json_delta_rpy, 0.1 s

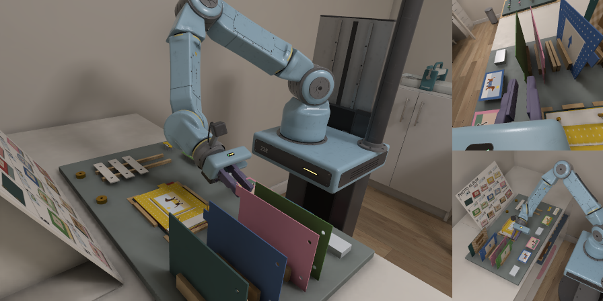R 530 194 95, -1 94 -35, 100 1 0, 16. Base. Camera 902 559 410, -61 -67 -41, -76 65 6

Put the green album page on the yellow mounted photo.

{"arm": {"position": {"x": -0.5, "y": 10.3, "z": -3.8}}}
